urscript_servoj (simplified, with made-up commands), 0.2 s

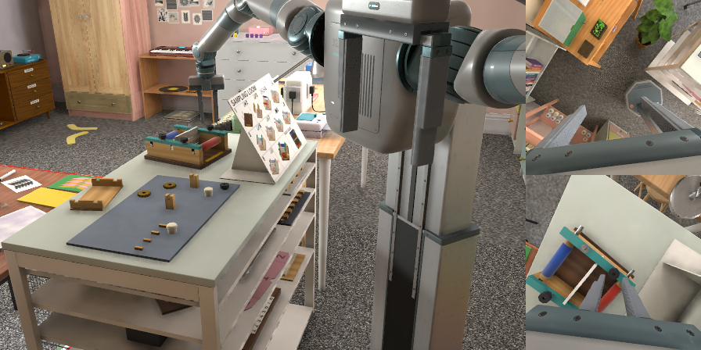R joints 32 104 -97 56 -33 52 43, 105 -935 132, -1 0 -100, -92 40 1, 39. L joints 120 76 -82 123 -61 116 -125, 384 418 496, 0 0 -100, 0 -100 0, 128. Torso joints 855. Base. Camera 780 899 698, -41 -83 -38, -89 45 -2
right: servoj([0.5578, 1.8143, -1.6994, 0.9805, -0.5751, 0.9027, 0.7563])
right: rq_move(177)
left: servoj([2.0907, 1.3183, -1.4238, 2.1500, -1.0698, 2.0167, -2.1824])
left: rq_move(0)
set_torso([0.855])
set_base([0.000, 0.000, 0.0000])

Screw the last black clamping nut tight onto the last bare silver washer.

right: servoj([0.5468, 1.8792, -1.6306, 1.1463, -0.6791, 0.8509, 0.6482])
set_base([0.000, 0.000, 0.0003])
